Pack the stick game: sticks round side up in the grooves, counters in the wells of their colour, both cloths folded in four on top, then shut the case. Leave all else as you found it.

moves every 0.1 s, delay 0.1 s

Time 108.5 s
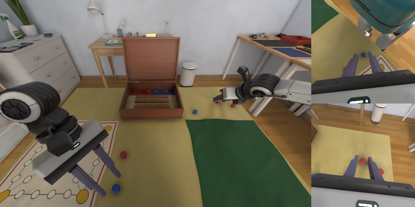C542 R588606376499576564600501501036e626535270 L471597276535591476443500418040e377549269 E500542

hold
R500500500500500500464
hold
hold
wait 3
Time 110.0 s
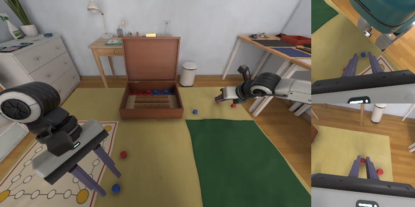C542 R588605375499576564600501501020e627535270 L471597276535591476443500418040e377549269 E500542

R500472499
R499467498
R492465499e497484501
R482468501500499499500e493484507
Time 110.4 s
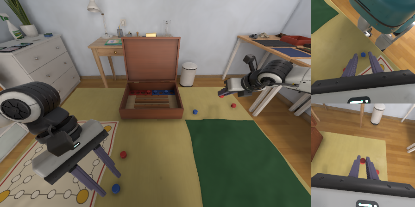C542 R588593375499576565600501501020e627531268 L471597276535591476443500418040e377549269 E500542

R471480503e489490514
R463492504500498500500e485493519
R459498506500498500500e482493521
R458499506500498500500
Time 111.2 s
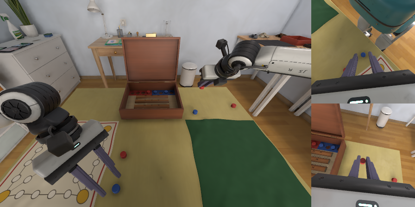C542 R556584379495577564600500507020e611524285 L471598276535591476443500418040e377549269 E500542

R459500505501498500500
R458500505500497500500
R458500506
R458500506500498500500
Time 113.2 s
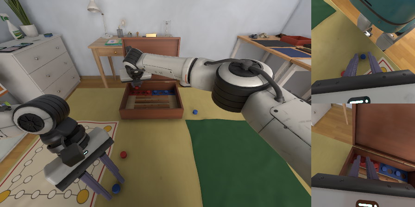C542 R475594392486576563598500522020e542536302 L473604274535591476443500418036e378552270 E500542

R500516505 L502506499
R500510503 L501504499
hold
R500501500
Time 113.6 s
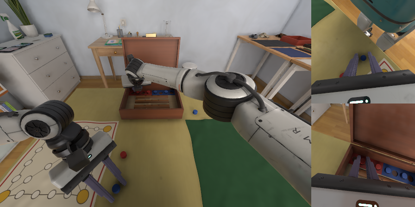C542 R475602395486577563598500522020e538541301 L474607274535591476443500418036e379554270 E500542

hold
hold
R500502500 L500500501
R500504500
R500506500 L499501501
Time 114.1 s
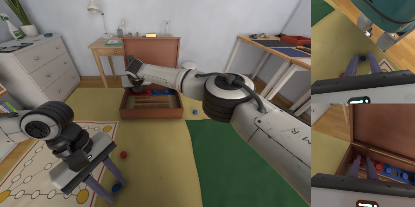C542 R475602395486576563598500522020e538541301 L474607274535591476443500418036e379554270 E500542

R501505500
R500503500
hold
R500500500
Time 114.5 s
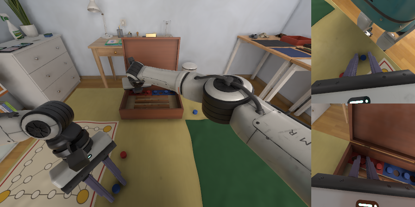C542 R475605395486576563598500522020e538542301 L474608274535591476443500418036e378554270 E500542

hold
R500500500499500501510 L500500500500500500464
R500500500499500501507
R500500500500500500500
R500500500
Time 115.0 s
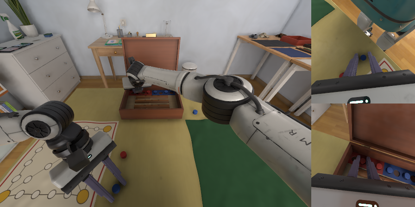C542 R475605395486577562598501522030e538542301 L474608274535591476443500418036e378554270 E500542

hold
hold
hold
hold
R500496499
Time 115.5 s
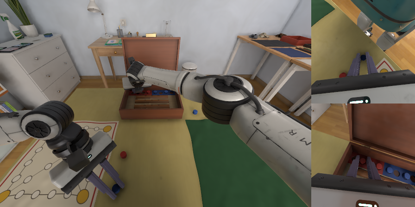C542 R475605395486577563598500522027e538542301 L474608274535591476443500418020e378554270 E500542

R500492498
R500486496
R500481495
R501473493
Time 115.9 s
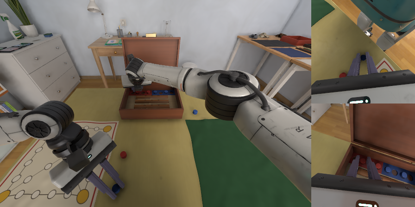C542 R475600393486577563598500522027e540540301 L474608274535591476443500418020e378554270 E500542

R503468490500500500509
R512469489499499500500
R522475489
R532486491499498499500
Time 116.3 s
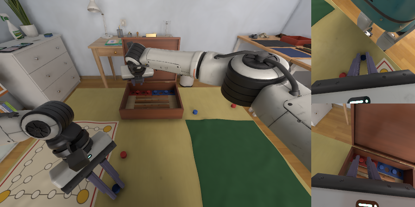C542 R479587389485577562597500522028e547531303 L474608274535591476443500418020e378554270 E500542

R538496493498497499500e543488501 L500499500
R541501493498497499500 L500496501
R542501493498497499500 L499492502
R541502493498497499500 L498486503
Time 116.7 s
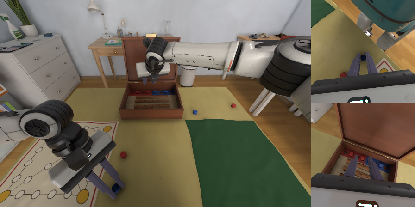C542 R495585386484578561596499526036e566526303 L474607274535591476443500418020e378554270 E500542

R541501494498497500500 L498480504
R541500493498497500500 L497473505
R541500493498497499500 L498467507
R540501493498497499500 L499464512500499500500
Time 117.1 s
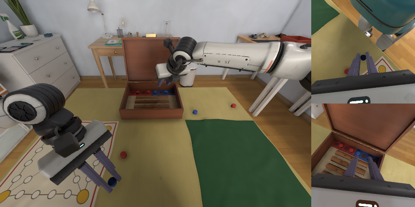C542 R513585383481579558595500531036e584525300 L473596276535591476444500417020e378550271 E500542

R541502493498498499500 L501466519500497500500
R541501493498498499500 L506475528501494500500e509486513
R541501494498497499500e530501483 L511485536502492499500
R541501494498497499500e528500482 L515493540503491498500
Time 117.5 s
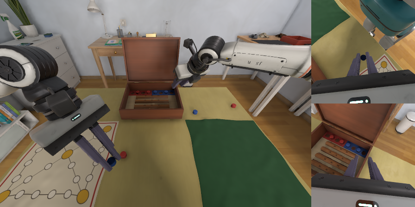C542 R531585379480581555594499535036e599526293 L474583286537591480449501414020e381544276 E500542

R541501493498497499500e526501482 L516498542503491499500
R540501492498497499500 L516500542503490499500
R541501493498497500500 L516501541504490499500
R541501493498497500500 L515501541504490499500
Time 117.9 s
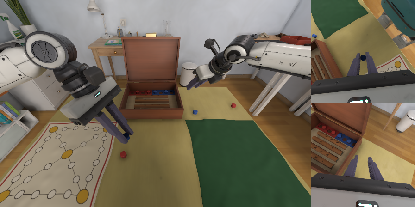C542 R549586376478582552592499539036e611527285 L481582305540591488462505408020e387543283 E500542

R541501493498498499500 L516500542504490498500
R541501494498498499500 L516499542504490498500
R541501494498497499500 L515500541503490499500
R541501493498497499500 L515500541503490499500
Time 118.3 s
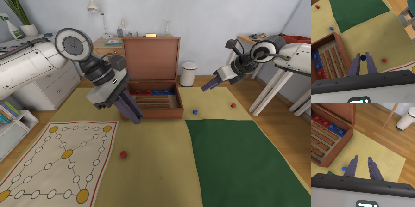C542 R568586373477584549590500543036e621530277 L488582323543590499476510404020e395543289 E500542

R541501493499497499500 L515500542504490499500e518495512
R541501493499497499500 L515499542504490498500e518495511
R541500493498497499500 L515499541504490498500e521497512
R541500493498498499500 L515500541504489499500e521497511
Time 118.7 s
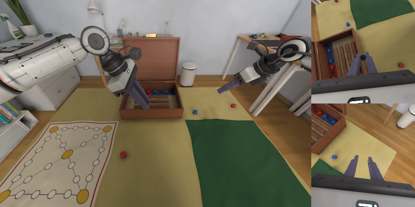C542 R586587370476585546588499547036e627532269 L495582341545589509490514402020e403542295 E500542

R540503493498498500500 L515500542503489499500e523496511
R535512495499498500500 L515499542503490499500
R527523498499498499500 L515499541504490498500
R515531501e500506501 L515499541504490498500
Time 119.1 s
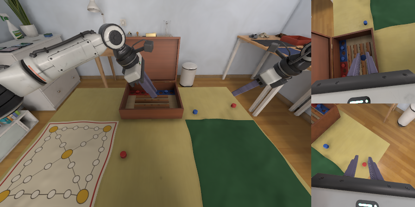C542 R602590368474586544587500550036e630534264 L502582359544588519506518402020e414540300 E500542

R504533502e499505503 L515500542504490499500
R500530502 L514502541504491499500
R500525501 L513505540503491499500
R500516500 L511514537503492499500
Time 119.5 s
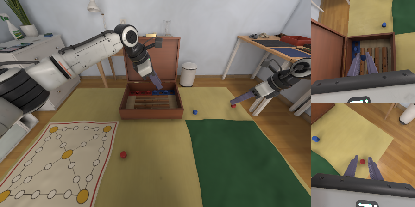C542 R604603368475587543586500551036e630537265 L508583377542586529520522405020e428539303 E500542

R500510500 L509523532503494499500
L504530524
L501533517
L500529511
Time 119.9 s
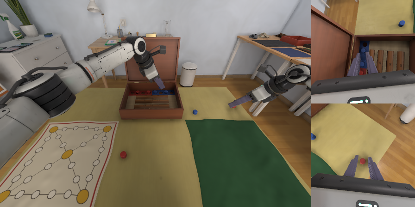C542 R604607368475587543586500551036e630539265 L511593390540585534527524407020e441543304 E500542

L500523508
R500500500 L500516506
L500510504500499500500
L500504501
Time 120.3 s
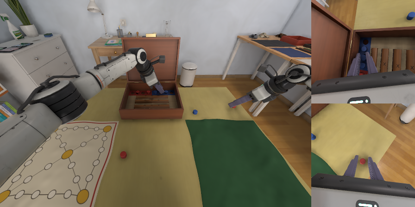C542 R604607368475587543586500551036e630539265 L511602393541585534527525407020e447547304 E500542

L500501500
hold
hold
L501501500
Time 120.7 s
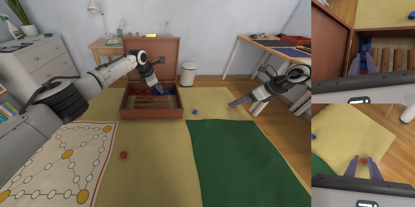C542 R604607368475587543586500551036e630539265 L511603393540585534527525407020e448548304 E500542

L501503500
L502504500500501500500
L502503500
hold
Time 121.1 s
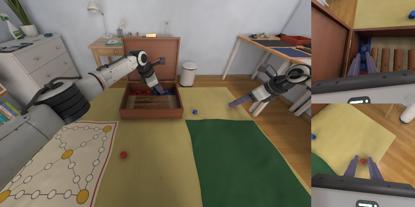C542 R604607368475587543586500551036e630539265 L511604393541585534526525407020e449548304 E500542

hold
hold
R500500500500500500464 L499500500500500500510
L499500500500500500506
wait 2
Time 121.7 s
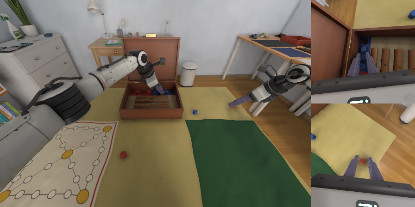C542 R604607368475587543586500551026e630539265 L511604393541585534526525407020e449548304 E500542

hold
hold
L501501500
hold
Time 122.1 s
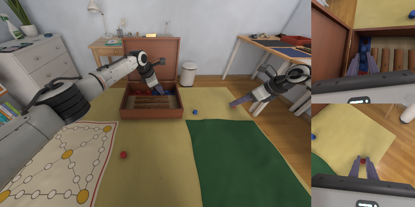C542 R604607368475587543586500551020e630539265 L511604393541585534526525407026e449548304 E500542

hold
L500497499
L500493497
L499487496
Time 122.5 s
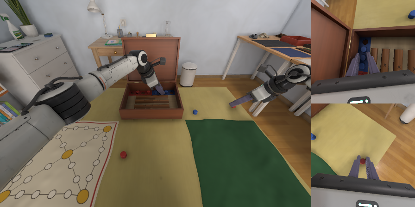C542 R604607368475587543586500551020e630539265 L512604393541585534526525407026e449548304 E500542

R500499500 L499481494
R500496500 L498473491e482487501
R500492500 L497468488e480485501
R500485500 L495469482499500501500e477483500
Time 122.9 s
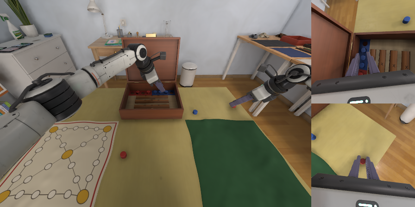C542 R604607368475587543586500551020e630539265 L511596390541585534527525407026e443545304 E500542

R500479500 L492472476498501502510e476485499
R500471500 L488480469497502504500
R499466500 L484491464496503505500
R492463501500498500500 L482498462495503506500
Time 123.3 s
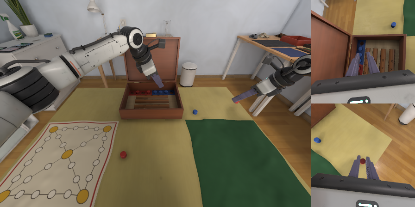C542 R604597368475587543586500551020e630536264 L508584380538587532525524406031e432538304 E500542

R483465502501497500500 L481500461495503507500
R472476504502495499500 L481501460495503507500
R463487505502494499500 L482501461494503507500e479493493
R457494506502493499500 L482501461494503507500
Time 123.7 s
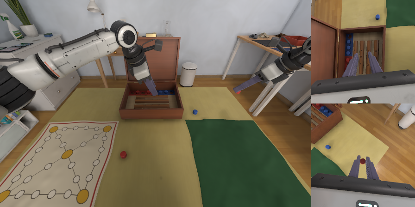C542 R597583369473586543584499554020e628532266 L500583363531592526519520404036e420537302 E500542

R457498507503492499500 L482500461494504507500
R457500507503492500500e490495513 L481500461494504507500
R457500506503493500500e489495514 L481500461495503507500
R457499505503493499500 L481500461495503507500
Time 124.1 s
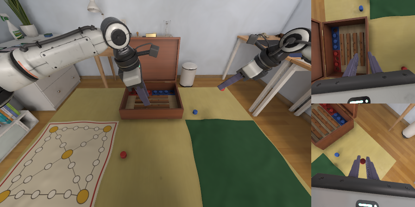C542 R578582372470585543577495563020e624530272 L491583346522596517512515402036e412535299 E500542

R457500505502492499500 L482500461494503507500
R458500506502493500500 L482500461494503507500
R458500506503493500500 L482500461495503507500
R457500506503492499500 L482499461495503506500e488494493
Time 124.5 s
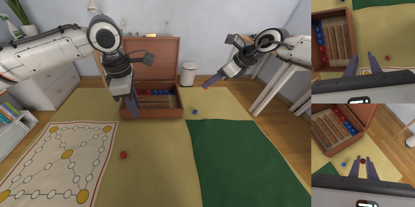C542 R560582374466584543570492571020e618530279 L483583329512599510507509401036e406533296 E500542

R457499506503492499500 L482500462495503506500e489493493
R457499506503493499500 L483507463495502506500
R458500506503493499500 L486515465495502505500
R458500506503493500500 L492525472496502504500
